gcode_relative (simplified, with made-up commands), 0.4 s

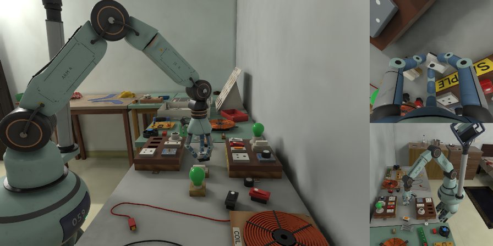R 447 240 49, 0 0 -100, 92 39 0, 28, tips 0 -20 146, 19 11 147, -20 11 146. Base. Camera 498 -531 416, -13 95 -29, 99 12 -5

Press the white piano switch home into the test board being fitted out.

G91 G1 X-33.6 Y24.2 Z60.8 A0.1 B-0.2 C-4.4 S13.1
